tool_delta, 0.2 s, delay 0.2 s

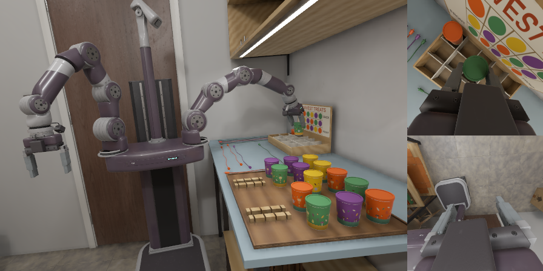R -541 217 677, 0 100 0, -99 0 -17, 94. L 521 214 1183, 39 88 26, 56 -1 -83, 54. Base. Camera 347, -2 20 98, 100 8 0

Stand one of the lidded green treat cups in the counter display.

R500500500500500500500 L538479530502501497498 B500500500
